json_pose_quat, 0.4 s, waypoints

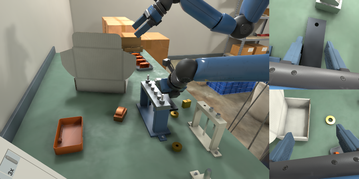R 608 -298 252, 72 -6 -69, 8 -98 17, 94. L 486 -103 18, 13 -62 -77, -98 -21 0, 50. Base. Camera 646 540 399, -4 -87 -49, -100 3 3
{"right": {"position": [0.608, -0.298, 0.252], "rotation": [0.065, 0.917, 0.071, 0.387], "gripper": 0.094}, "left": {"position": [0.486, -0.103, 0.018], "rotation": [0.212, 0.731, -0.592, 0.263], "gripper": 0.050}, "base": [0.000, 0.000, 0.000]}

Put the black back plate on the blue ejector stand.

{"left": {"position": [0.487, -0.103, 0.021], "rotation": [0.211, 0.730, -0.593, 0.266], "gripper": 0.034}}
